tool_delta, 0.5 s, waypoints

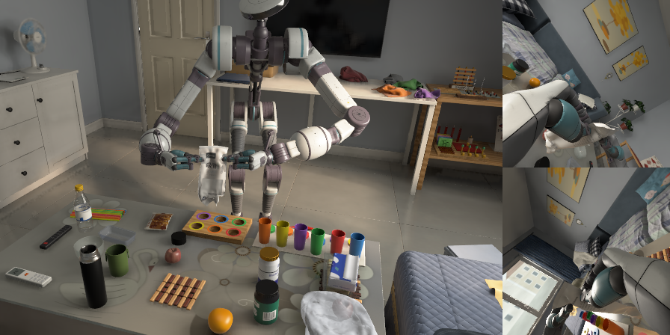R -188 610 1419, 100 -2 3, 3 -1 -100, 0, tips 21 48 154, 25 65 155, 9 56 79. L -79 607 1425, -100 0 -5, -5 0 100, 0, tips 17 -48 153, 25 -65 155, 9 -56 79. Camera 967, 1 41 91, 100 -3 0

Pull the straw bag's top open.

R502503499502498500501t505538482i507463481m500500500 L500500500t508465485i506534482m500500500
